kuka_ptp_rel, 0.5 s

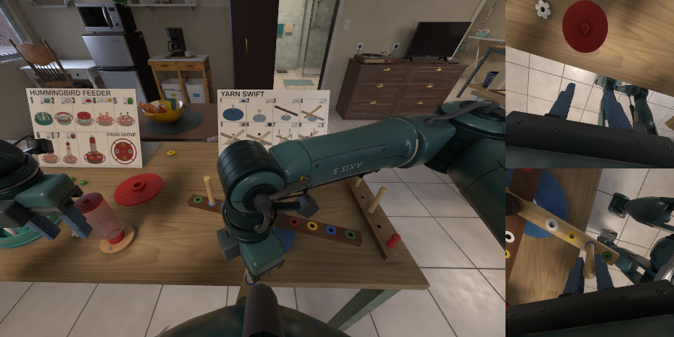R joints 95 12 -88 123 -85 90 -9, 268 14 1008, 1 0 -100, -86 -51 -1, 17. L joints 102 90 -89 133 -81 100 -131, 296 351 1042, 0 0 -100, 10 -100 0, 48. Torso joints 416. Base. Camera 114 3 1354, 77 3 -64, 4 -100 0

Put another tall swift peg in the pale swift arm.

R: GRIP(36.2)
